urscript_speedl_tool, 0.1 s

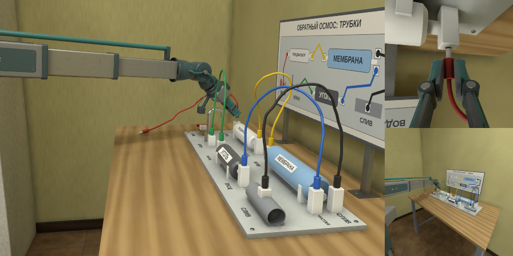R 165 266 1430, 62 70 35, -49 0 87, 13. Base. Camera 1209, 0 22 97, 100 -1 0

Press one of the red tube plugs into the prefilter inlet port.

speedl(in_tool([0.023, 0.001, 0.023, 0.00, 0.00, 0.00]), a=5)
rq_move(255)
set_base([0.000, 0.000, 0.00])
